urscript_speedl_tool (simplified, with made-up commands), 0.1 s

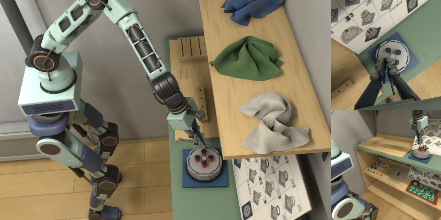R 19 1116 757, 35 93 -13, -36 0 -93, 4. Base. Camera 2109, -7 77 63, 100 9 0

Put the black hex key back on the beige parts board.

speedl(in_tool([0.024, -0.001, -0.060, 0.00, 0.07, -0.28]), a=5)
rq_move(255)
set_base([0.000, 0.000, 0.00])
